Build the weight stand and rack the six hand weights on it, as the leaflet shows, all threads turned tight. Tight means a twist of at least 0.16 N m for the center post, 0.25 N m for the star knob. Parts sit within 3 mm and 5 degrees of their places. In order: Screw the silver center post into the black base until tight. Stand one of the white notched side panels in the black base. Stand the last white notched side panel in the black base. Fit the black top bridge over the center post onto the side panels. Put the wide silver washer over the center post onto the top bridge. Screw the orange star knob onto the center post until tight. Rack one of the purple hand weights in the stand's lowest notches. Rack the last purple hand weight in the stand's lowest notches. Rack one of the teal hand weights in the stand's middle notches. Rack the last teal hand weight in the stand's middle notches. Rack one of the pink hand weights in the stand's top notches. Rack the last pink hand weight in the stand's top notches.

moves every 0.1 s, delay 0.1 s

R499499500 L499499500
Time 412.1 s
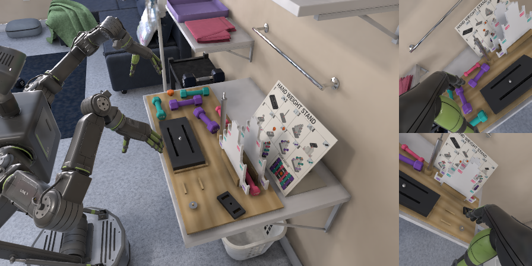C541 R447672430500600500598500520096t515488623i521606624m504606625r487607622l472604602e410655356 L440656527500600500402500481096t515512623i521394624m504394625r487393622l472396602e369644571

R499497500 L499497500
R499492500e500493500 L499492500e500493500
R499484500e500485500 L498484500e500485500
R499478499e500480500 L498478499e500480500
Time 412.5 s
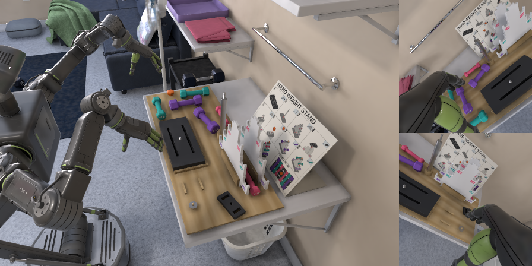C541 R447670431500600500598500520096t515488623i521606624m504606625r487607622l472604602e410653356 L440654527500600500402499481096t515512623i521394624m504394625r487393622l472396602e369643571

R498474499e500478501 L499474499e501478499
R499475500e500478501 L499474500e501478499
R499478500e501479501 L499478500e500480500
R499480500e500480500 L499480500e500480500
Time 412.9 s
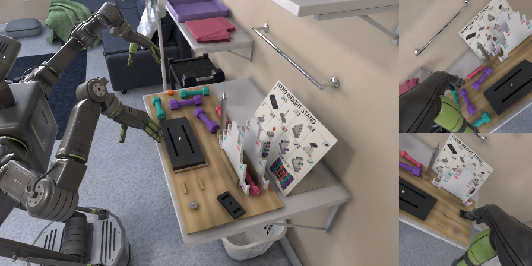C541 R448659430500600500598500520096t515488623i521606624m504606625r487607622l472604602e410644356 L440643527500600500402500481096t515512623i521394624m504394625r487393622l472396602e369633570

R499480500e500481500 L499480500e500481500
R498480500e500482500 L499480500e500481500
R498480500e501482500 L499480500e501482500
R499478500e501480500 L498479500e501480500
